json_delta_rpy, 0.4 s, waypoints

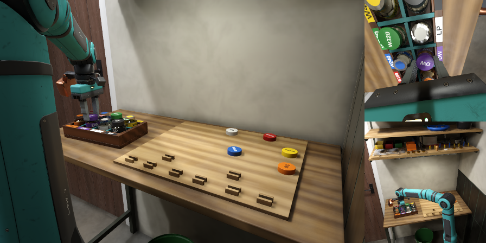R 523 394 86, 0 0 -100, -100 -10 0, 42. Camera -65 -295 331, 84 44 -31, 46 -89 -2

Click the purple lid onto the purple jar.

{"arm": {"position": {"x": -0.2, "y": 0.5, "z": 4.3}, "rotation": {"roll": 0.0, "pitch": -0.1, "yaw": 0.0}, "grip": 0.29}}
